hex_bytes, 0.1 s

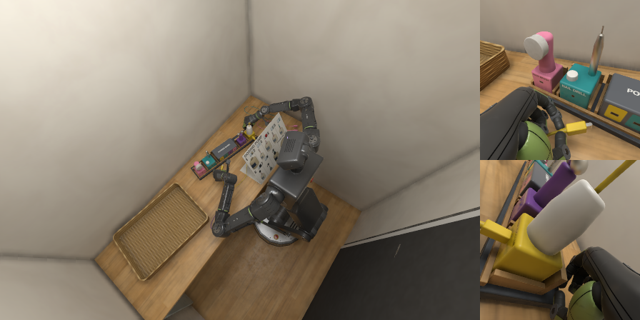R -39 1423 1003, -26 96 4, -92 -23 -31, 0, tips 17 37 107, 19 57 108, 7 43 75, -10 40 66, -21 39 59. L -227 1374 613, 9 83 55, 100 -7 -6, 0, tips 17 -36 106, 20 -52 108, 7 -45 62, -11 -43 56, -22 -42 51. Base. Camera 1449, -6 89 45, 100 7 0

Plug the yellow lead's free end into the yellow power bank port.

800800800800800800FFF80080080080080080080080080080080080080080080081482B7FF77283D751FFF800800800800800800800800800800800800800800800800800800
